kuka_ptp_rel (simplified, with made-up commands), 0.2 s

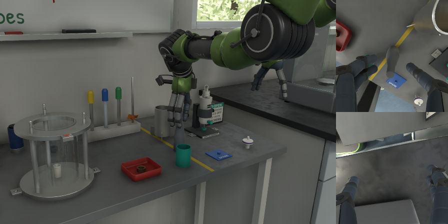R joints 0 39 37 0 -116 0, 600 -221 145, 0 0 -100, 100 0 0, 126, tips 0 -75 146, 12 74 147, -12 74 147. L joints 2 10 75 32 -66 117, 560 191 104, -4 5 -100, 60 -80 -6, 54, tips 0 36 145, 12 -35 147, -12 -35 147. Torso joints 816. Base. Camera -256 707 436, 83 -48 -31, -49 -87 3

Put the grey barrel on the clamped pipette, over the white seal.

R: PTP_REL {A1 0.00, A2 -0.05, A3 0.10, A4 0.00, A5 -0.04, A6 0.00}
L: PTP_REL {A1 0.01, A2 1.19, A3 -5.46, A4 1.24, A5 3.55, A6 -2.68}
L: GRIP(53.8)
